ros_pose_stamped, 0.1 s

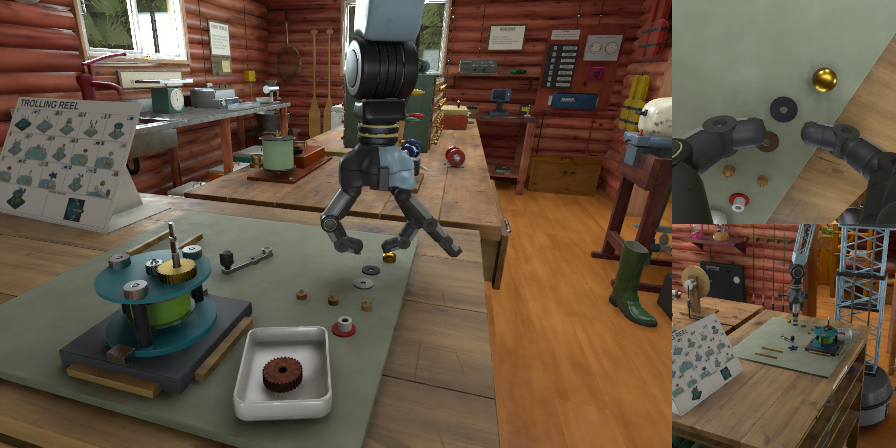R 629 -220 950, 0 -1 -100, -95 -31 0, 30, tips 0 -28 158, 30 123 159, 0 25 160, -30 125 157. Camera 551 377 1223, 21 -91 -35, -97 -23 1
pose: {position: {x: 0.6287, y: -0.2202, z: 0.9499}, orientation: {x: 0.809, y: -0.588, z: 0.002, w: 0.002}}
gripper: {position: 0.0295}
thumb: {thumb_x: 0.0000, thumb_y: -0.0278, thumb_z: 0.1575}
index: {index_x: 0.0303, index_y: 0.1225, index_z: 0.1590}
middle: {middle_x: 0.0000, middle_y: 0.0250, middle_z: 0.1596}
ring: {ring_x: -0.0303, ring_y: 0.1250, ring_z: 0.1568}

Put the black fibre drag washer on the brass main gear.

pose: {position: {x: 0.6288, y: -0.2203, z: 0.9378}, orientation: {x: 0.809, y: -0.588, z: 0.002, w: 0.002}}
thumb: {thumb_x: 0.0000, thumb_y: -0.0278, thumb_z: 0.1576}
index: {index_x: 0.0303, index_y: 0.1260, index_z: 0.1556}
middle: {middle_x: 0.0000, middle_y: 0.0253, middle_z: 0.1597}
ring: {ring_x: -0.0303, ring_y: 0.1249, ring_z: 0.1569}
